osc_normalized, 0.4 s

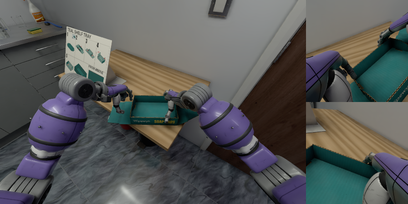R 555 -58 39, 1 34 -94, 100 -3 0, 96, tips 19 -36 107, 21 128 108, 4 128 110, -12 130 106. L 535 115 86, 2 -22 -98, -92 37 -10, 39, tips 15 -10 120, 15 -84 122, 6 -44 74, -10 -41 65. Base. Head 0 46. Camera 177 0 475, 70 0 -72, 0 -100 0

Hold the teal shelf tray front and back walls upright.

[0.000, 0.000, 0.000, 0.000, 0.000, 0.000, -1.00, 0.006, -0.002, -0.002, 0.000, 0.000, 0.000, 0.000, 0.000, 0.000, -0.003, 0.010, -0.010, 0.100, 0.183, -0.004, 0.047, -0.289, -0.342, 0.27, -0.006, 0.028, -0.048, -0.004, -0.022, -0.057, 0.000, 0.000, 0.013, 0.000, 0.000, 0.013, 0.000, 0.000, 0.000, 0.000, 0.000]
